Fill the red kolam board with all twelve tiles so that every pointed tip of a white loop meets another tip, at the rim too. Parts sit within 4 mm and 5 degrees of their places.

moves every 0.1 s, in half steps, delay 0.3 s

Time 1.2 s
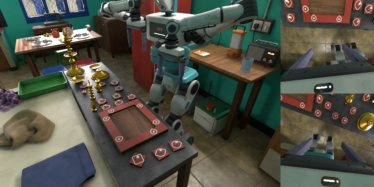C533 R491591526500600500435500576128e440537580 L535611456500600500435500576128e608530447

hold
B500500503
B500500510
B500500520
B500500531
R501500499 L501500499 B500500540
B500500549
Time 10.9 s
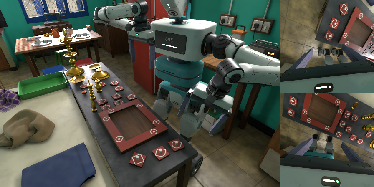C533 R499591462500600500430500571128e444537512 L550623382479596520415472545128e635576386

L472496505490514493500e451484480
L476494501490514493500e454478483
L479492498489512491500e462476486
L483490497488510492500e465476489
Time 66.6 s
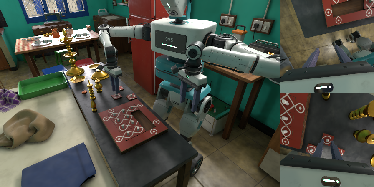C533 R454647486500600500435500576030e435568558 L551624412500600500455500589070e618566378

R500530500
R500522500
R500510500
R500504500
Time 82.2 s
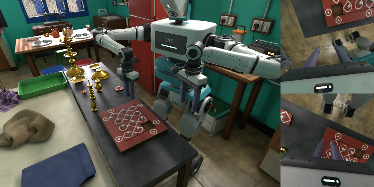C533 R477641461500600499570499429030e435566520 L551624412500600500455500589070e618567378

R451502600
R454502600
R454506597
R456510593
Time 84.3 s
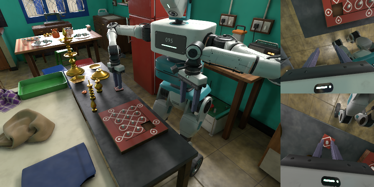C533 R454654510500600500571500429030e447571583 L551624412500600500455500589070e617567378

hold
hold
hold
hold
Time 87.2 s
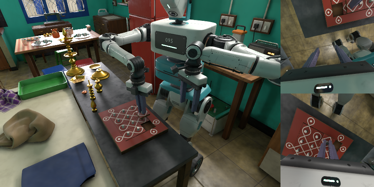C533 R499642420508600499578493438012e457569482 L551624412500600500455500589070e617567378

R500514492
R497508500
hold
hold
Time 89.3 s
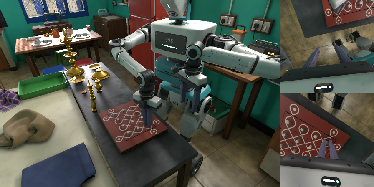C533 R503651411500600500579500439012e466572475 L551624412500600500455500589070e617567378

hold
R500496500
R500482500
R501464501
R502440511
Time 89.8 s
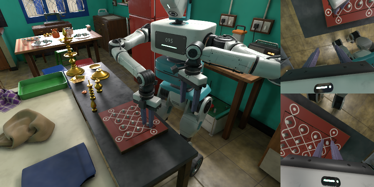C533 R503651411500600500579500439030e466572475 L551624412500600500455500589070e617567378

R505420523
R510412540
R511416556501500501540
R513422567
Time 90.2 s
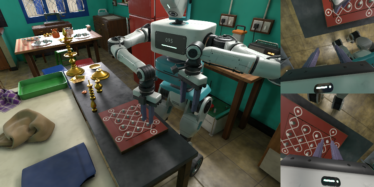C533 R503644412500600500579500439030e464568476 L551624412500600500455500589070e617567378

R516428573
R517432577
R516436578
R514446571
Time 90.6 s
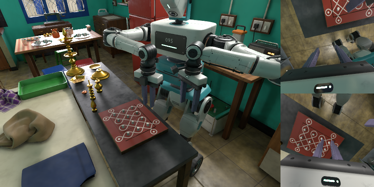C533 R505625423500600499579500439030e459558482 L551624412500600500455500589070e618567378

R513460561
R511480547
R507496531
R502502514
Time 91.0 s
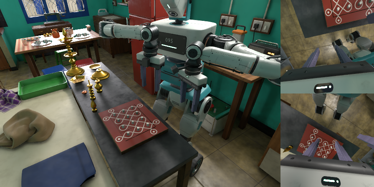C533 R509610440500600499579500439070e452549491 L551624412500600500455500589070e618567378

hold
hold
hold
hold
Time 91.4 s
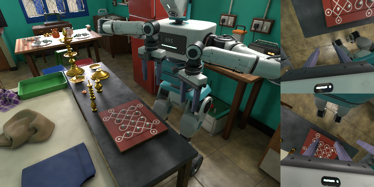C533 R510609446500600500579500439070e451548492 L551624412500600500455500589070e617567378

hold
hold
hold
hold
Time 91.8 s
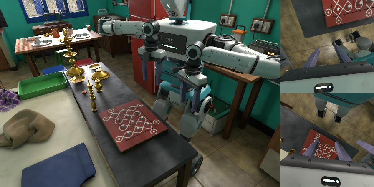C533 R510609446500600500579500439070e451548492 L551624412500600500455500589070e617567378

hold
hold
hold
hold
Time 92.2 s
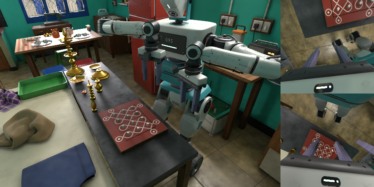C533 R510609446500600500579500439070e451548492 L551624412500600500455500589070e617567378

done
